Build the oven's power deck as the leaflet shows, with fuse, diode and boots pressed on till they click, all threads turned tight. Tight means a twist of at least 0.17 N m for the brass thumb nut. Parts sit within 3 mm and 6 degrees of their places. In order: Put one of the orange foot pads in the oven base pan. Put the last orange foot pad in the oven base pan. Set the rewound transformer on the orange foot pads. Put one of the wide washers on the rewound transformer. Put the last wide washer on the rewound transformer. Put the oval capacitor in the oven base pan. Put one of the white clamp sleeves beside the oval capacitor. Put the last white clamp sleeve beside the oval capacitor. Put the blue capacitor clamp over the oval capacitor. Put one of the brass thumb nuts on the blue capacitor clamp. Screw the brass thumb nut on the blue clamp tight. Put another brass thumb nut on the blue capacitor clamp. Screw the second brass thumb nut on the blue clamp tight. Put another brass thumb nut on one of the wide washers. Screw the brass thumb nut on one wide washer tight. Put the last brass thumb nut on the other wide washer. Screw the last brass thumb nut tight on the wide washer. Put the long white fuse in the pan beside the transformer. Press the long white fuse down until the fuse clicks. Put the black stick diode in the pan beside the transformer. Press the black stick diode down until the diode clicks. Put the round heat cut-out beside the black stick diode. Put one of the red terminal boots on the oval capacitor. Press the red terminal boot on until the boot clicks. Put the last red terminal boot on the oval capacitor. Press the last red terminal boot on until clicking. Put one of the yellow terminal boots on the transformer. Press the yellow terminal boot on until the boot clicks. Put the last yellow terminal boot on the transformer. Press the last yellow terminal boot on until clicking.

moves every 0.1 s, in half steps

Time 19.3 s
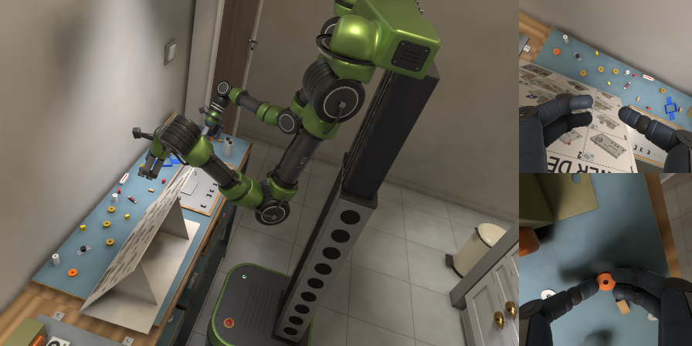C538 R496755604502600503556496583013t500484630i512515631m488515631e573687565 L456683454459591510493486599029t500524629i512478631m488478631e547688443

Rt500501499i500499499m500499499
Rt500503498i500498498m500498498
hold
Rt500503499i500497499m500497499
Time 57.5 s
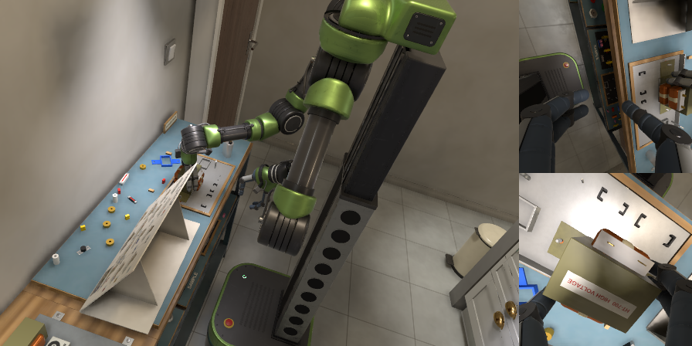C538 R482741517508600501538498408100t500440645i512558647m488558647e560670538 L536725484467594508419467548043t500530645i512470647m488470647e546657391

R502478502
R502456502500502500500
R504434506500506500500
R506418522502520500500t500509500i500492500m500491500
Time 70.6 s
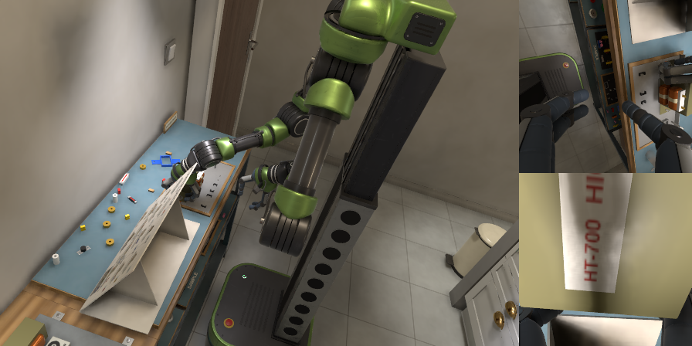C538 R479750499499600500600501494028t500474630i512519630m488519631e569673541 L536725483467594508419467548043t500530645i512470647m488470647e547656390

R504406506500506500500t500504498i500499499m500499499
R508376520500516500500t500503500i500501500m500501500
R512360540500530500500t500502500
R519368574500548500500
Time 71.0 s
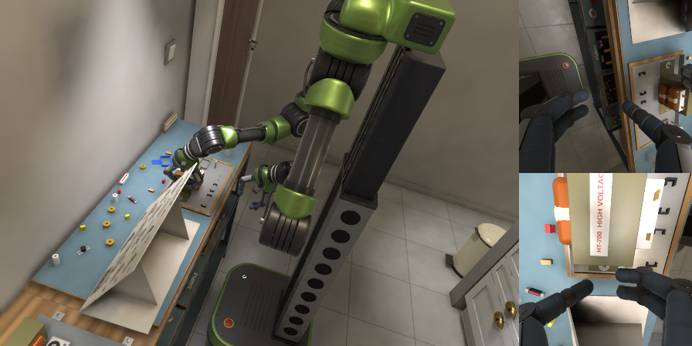C538 R479734501499600500599501487025t500478629i512520630m488520630e572674543 L536725483467594508419467548043t500530645i512470647m488470647e547656390

R529390604500564498500
R539424632500572498500
R547452648500576498500
R553476658502574498500
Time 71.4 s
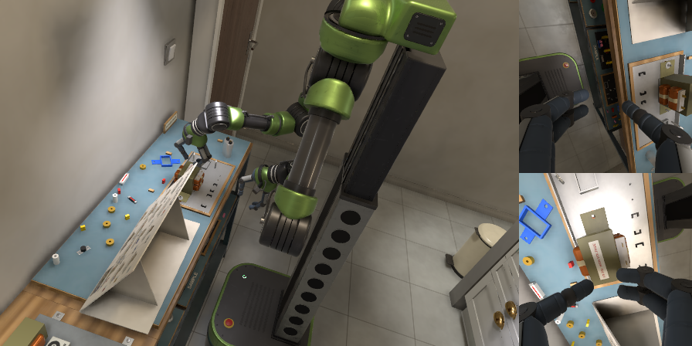C538 R483721515499600500591500459026t500478629i512521630m488521630e577675547 L536725483467594508419467548043t500530645i512470647m488470647e547656390

R555490662502574498500
R559502664502570498500
R561508666502568498500
R563514666502566498500
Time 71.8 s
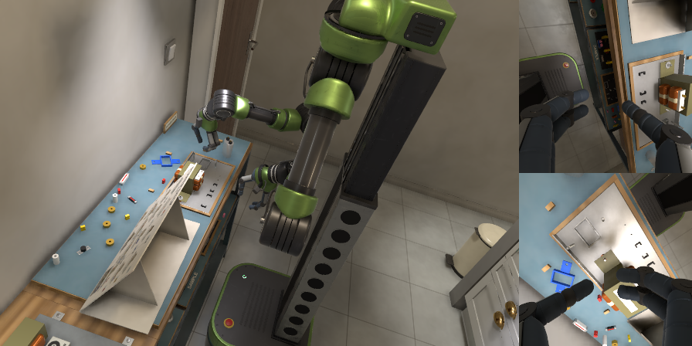C538 R492719542500600500566499425026t500478629i512521630m488521630e586676552 L536725483467594508419467548043t500530645i512470647m488470647e547656390

R565518667502564498500
R567522667502564500500
R569526667502562500500
R571530665502562500500
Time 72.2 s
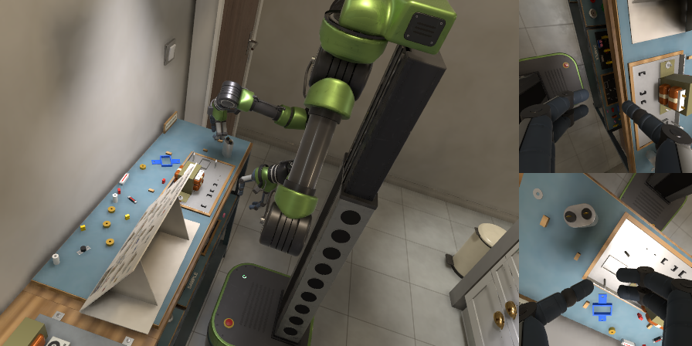C538 R502722567501600499538499407026t500478629i512521630m488521630e593676553 L536725484467594508419467548043t500530645i512470647m488470647e547656390

R569534665502560500500
R571544661502558500500
R569554657502554500500
R565576643502544500500
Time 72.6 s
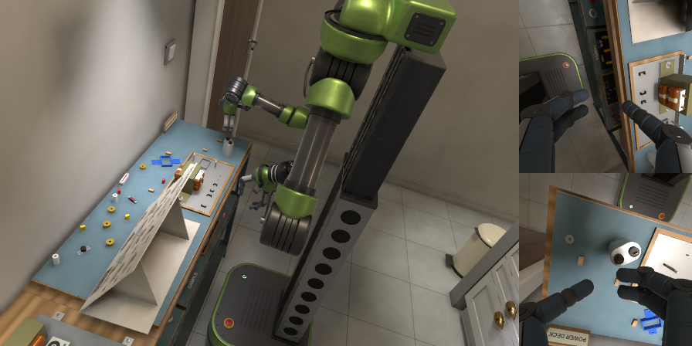C538 R512728592501600499508499400026t500478629i512521630m488521630e596676551 L536725484466594508419467548043t500530645i512470647m488470647e547656390

R555594622504534500500
R541604586
R526604552
R516586526
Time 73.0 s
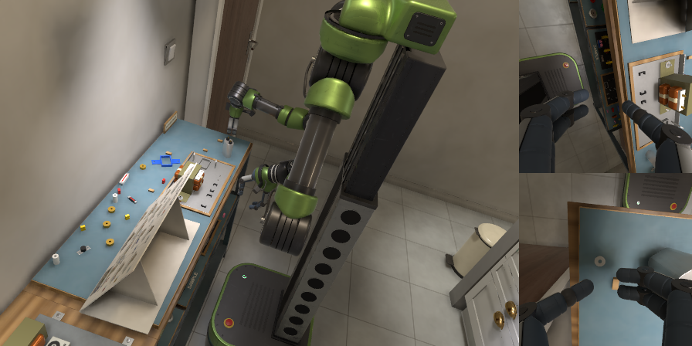C538 R519742607501600499494499400026t500478629i512521630m488521630e593676551 L536725484467594508419467548043t500530645i512470647m488470647e547656390

R508564510
R504538504
R502518500500500502500
hold
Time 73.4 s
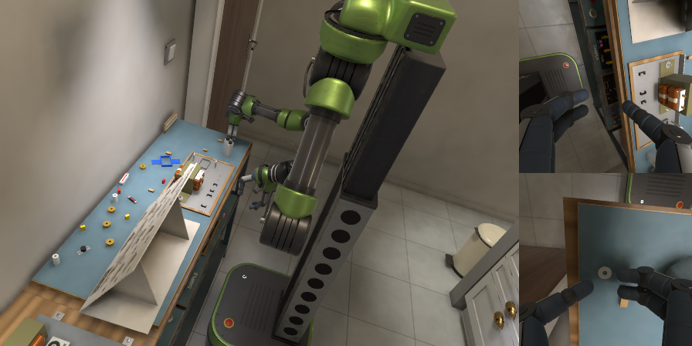C538 R519750608501600500493500400026t500478629i512521630m488521630e592676551 L536725484467594508419467548043t500530645i512470647m488470647e547656390

hold
hold
R502512500
R502524498
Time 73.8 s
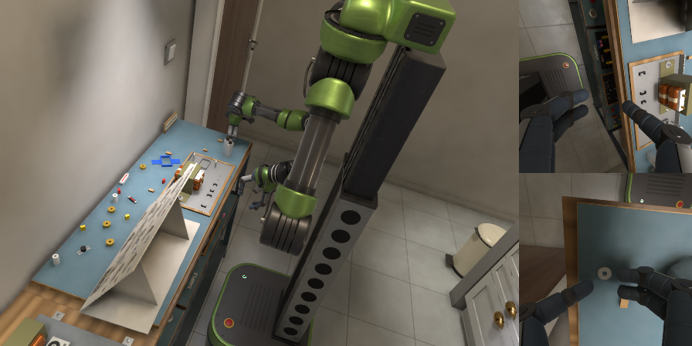C538 R519750608500600500493500400026t500478629i512521630m488521630e592676551 L536725484467594508419467548043t500530645i512470647m488470647e547656390

R502530498
R502526498502502500500
R502520500
R504514500
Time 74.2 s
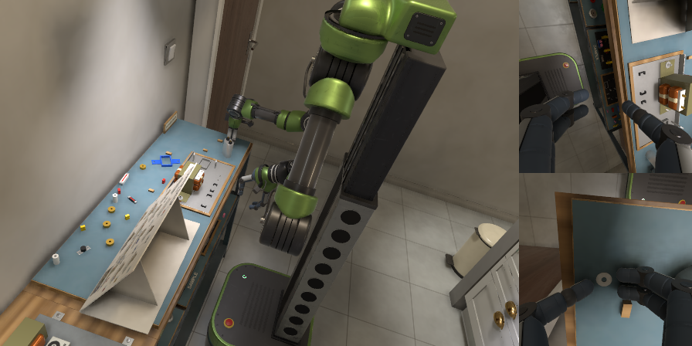C538 R519755608500600500493500400026t500478629i512521630m488521630e592676552 L536725484467594508419467548043t500530645i512470647m488470647e547656390

R504510500
hold
hold
R502504498498500500500t500503500i500496500m500496500
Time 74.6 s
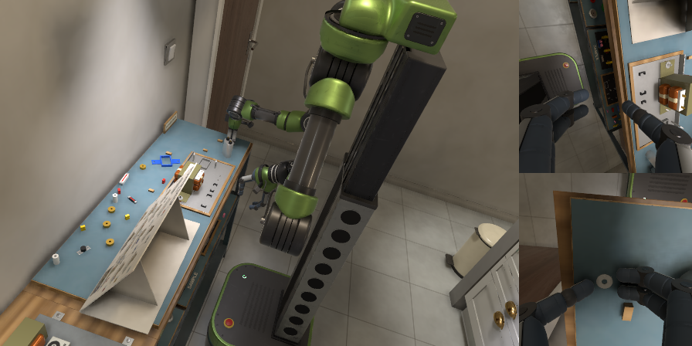C538 R519755608500600501492501400025t500478629i512521630m488521630e591676552 L536725483466594508419467548043t500530645i512470647m488470647e547656390

Rt500504501m500495500
Ri500495500m500495500
Rt500504500i500496500m500495500
Rt500505500i500496500m500495500
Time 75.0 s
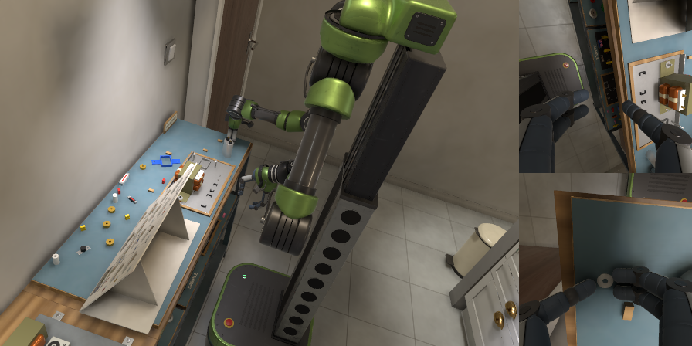C538 R519755609500600501492501400017t500481629i512515630m488515631e591676552 L536725484466594508419467548043t500530645i512470647m488470647e547656390

Ri500496500m500495500
Rt500504500i500496500m500495500
Rt500504500i500496500m500495500
R504504498t500504500i500496500m500495500
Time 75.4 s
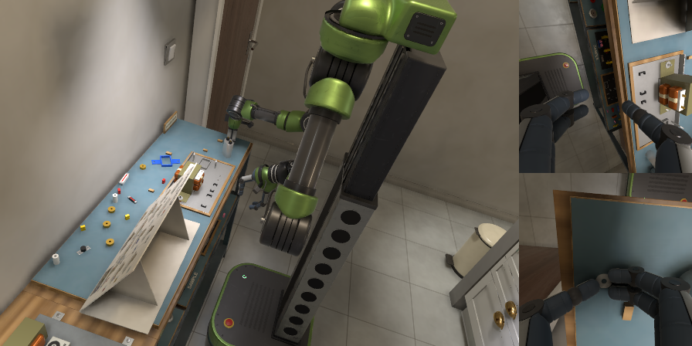C538 R519755608500600501492501400008t500485629i512511630m488509631e591676552 L536725484466594508419467548043t500530645i512470647m488470647e547656390

Rt500504501i500495500m500495500
Rt500500501i500499500m500500499
Rt500502499i500498499m500498498
Rt500503497i500497497m500497497
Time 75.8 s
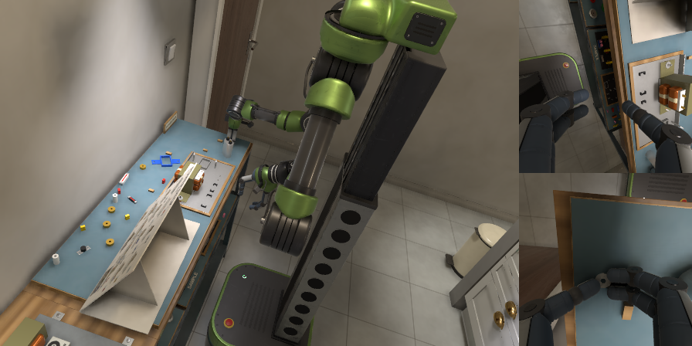C538 R519755608500600501492501400007t500485629i512510631m488508630e591676552 L536725483466594508419467548043t500530645i512470647m488470647e547656390

Ri500498498
Rt500504498i500497498m500497499
L502498500
hold
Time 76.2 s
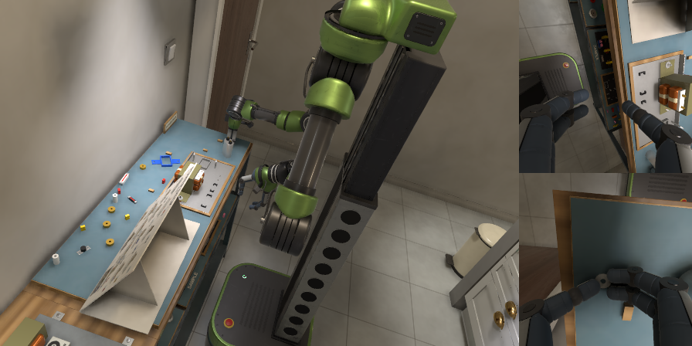C538 R519756608500600500492500400007t500485628i512510630m488508630e591676552 L536725484466594508419467548043t500530645i512470647m488470647e547656390

hold
R504500498
R504496498
R504492498
R502486498
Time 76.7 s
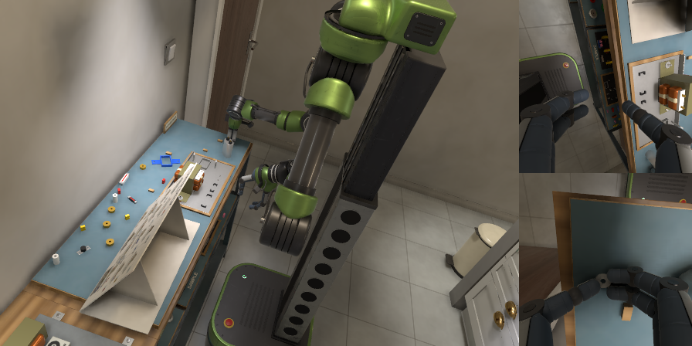C538 R519755608500600500492500400007t500485629i512510630m488508631e592676552 L536725484467594508419467548043t500530645i512470647m488470647e547656390

R502476500
R502464500
R500444498
R498422492500498500500
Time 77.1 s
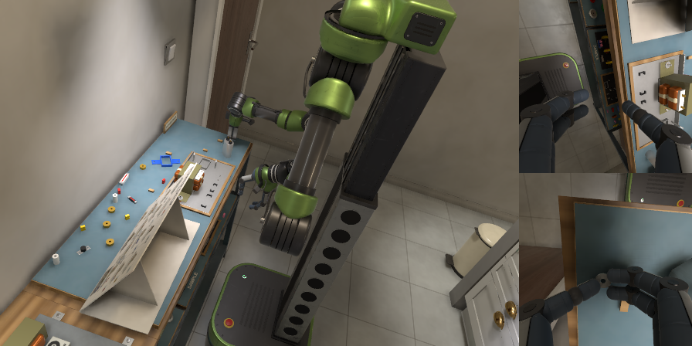C538 R519752608500600500492500400007t500485629i512510630m488508631e593676551 L536725484467594508419467548043t500530645i512470647m488470647e547656390

R488400472500486500500
R478392446500474500500
R465404412500456500500
R455428386500444500500
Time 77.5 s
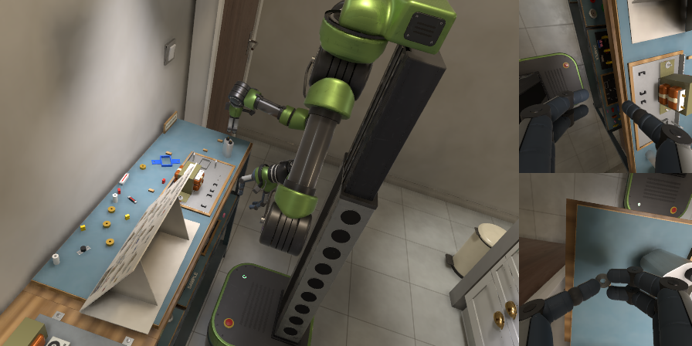C538 R516736602500600501503501400007t500485629i512510630m488508631e596676550 L536725484467594508419467548043t500530645i512470647m488470647e547656390

R447454370500436500500
R441472360498432500500
R439486356498430500500
R437496353498430500500
